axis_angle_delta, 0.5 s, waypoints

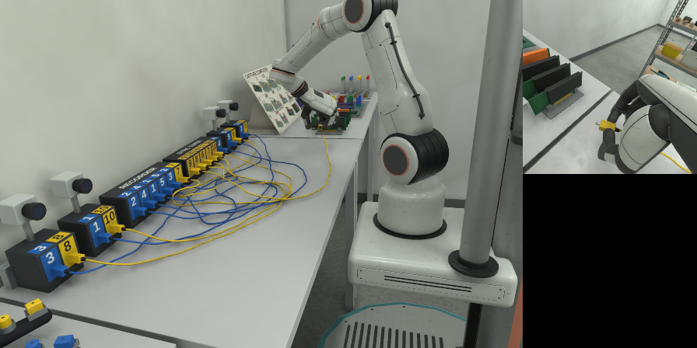R 380 -480 57, 13 -32 -94, -95 -32 -2, 1, tips 24 51 154, 26 82 156, 9 64 89, -15 61 80, -31 59 73. Base. Camera 86 891 429, 35 -87 -36, -94 -34 -8

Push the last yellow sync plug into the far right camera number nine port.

position: 7.7 -0.5 0.0; rotation: 0.11 -0.13 0.99 22.2; gripper: 0.0; thumb: 0.2 1.1 -0.4; index: 0.2 -1.2 -0.6; middle: 0.0 0.0 0.0; ring: 0.0 0.0 0.0; little: 0.1 0.0 0.0
base: 0.0 0.0 0.0
